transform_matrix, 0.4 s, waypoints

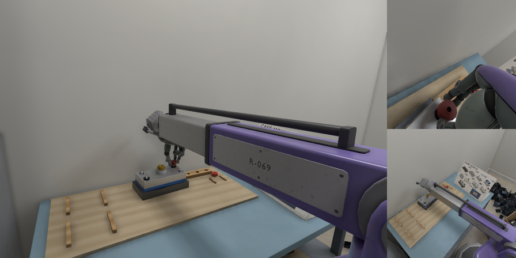R 836 136 110, 0 -1 -100, 58 -81 1, 27, tips 15 25 122, 24 67 123, 6 66 123, -8 28 65, -17 31 57. Base. Camera -63 308 473, 94 -27 -23, -27 -96 4
matrix: 0.813 0.582 0.002 0.836 0.582 -0.813 -0.006 0.136 -0.002 0.006 -1.000 0.110; gripper: 0.027; thumb: 0.015 0.025 0.122; index: 0.024 0.067 0.123; middle: 0.006 0.066 0.123; ring: -0.008 0.028 0.065; little: -0.017 0.031 0.057
base: 0.000 0.000 0.000

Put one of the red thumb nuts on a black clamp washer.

matrix: 0.279 0.960 -0.002 0.836 0.960 -0.279 -0.002 0.137 -0.002 -0.001 -1.000 0.109; gripper: 0.041; thumb: 0.015 0.020 0.122; index: 0.023 0.077 0.123; middle: 0.006 0.076 0.122; ring: -0.009 0.030 0.074; little: -0.018 0.031 0.063
base: 0.000 0.000 0.001
